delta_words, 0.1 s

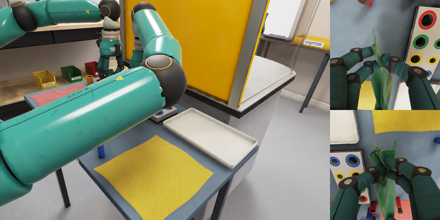R -51 306 628, 0 100 -1, -69 0 -72, 0, tips 0 -7 145, 12 7 146, -12 7 146. L -175 310 748, 0 100 -1, 69 1 73, 1, tips 0 2 145, 12 -23 145, -12 -9 148. Base. Camera 470, 3 50 86, 100 -7 0

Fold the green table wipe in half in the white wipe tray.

Rt500506497i500495498m500495498 L close 1t500493496i500500500m500508496
